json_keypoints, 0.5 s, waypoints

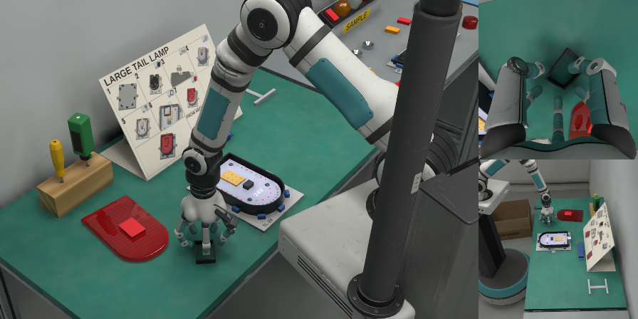R 464 197 31, 0 0 -100, 70 71 0, 61, tips 0 -39 147, 37 -12 147, 23 31 146, -23 31 146, -37 -12 147. Base. Camera -496 745 1140, 65 -44 -62, -55 -84 2
{"arm": {"points": [463.7, 197.6, 151.0, 435.1, 168.2, 31.1, 492.2, 226.4, 30.9], "thumb": [0.0, -38.8, 146.8], "index": [36.9, -11.9, 146.5], "middle": [23.1, 30.9, 146.3], "ring": [-22.8, 31.4, 146.2], "little": [-36.5, -11.7, 146.5]}, "base": [0.0, 0.0, 0.000]}

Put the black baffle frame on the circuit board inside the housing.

{"arm": {"points": [464.2, 198.3, 135.4, 436.4, 169.6, 15.5, 492.1, 226.4, 15.4], "thumb": [0.0, -35.8, 146.8], "index": [34.9, -10.9, 146.5], "middle": [22.1, 30.0, 146.3], "ring": [-21.8, 30.4, 146.2], "little": [-34.5, -11.7, 146.5]}, "base": [0.2, 0.2, 0.000]}
